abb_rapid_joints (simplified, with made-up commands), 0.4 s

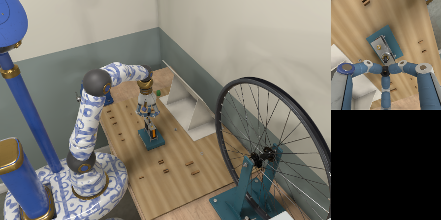R joints -1 18 34 107 -12 58 -81, 426 199 180, 0 0 -100, -50 87 0, 15, tips 0 -16 132, 13 7 132, -13 7 132. Torso joints 582. Base. Camera 87 -810 1140, 29 69 -66, 90 -43 -4
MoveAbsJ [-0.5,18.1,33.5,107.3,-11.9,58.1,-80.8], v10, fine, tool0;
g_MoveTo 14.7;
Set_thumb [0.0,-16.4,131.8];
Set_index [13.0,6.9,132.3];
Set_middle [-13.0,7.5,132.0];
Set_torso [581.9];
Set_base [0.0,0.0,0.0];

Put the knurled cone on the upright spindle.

MoveAbsJ [-0.6,18.3,33.4,107.5,-12.0,58.0,-80.8], v10, fine, tool0;
g_MoveTo 0.2;
Set_thumb [0.0,-14.2,130.8];
Set_index [8.8,4.9,129.4];
Set_middle [-9.0,5.4,129.4];
Set_base [0.0,-0.1,0.0];
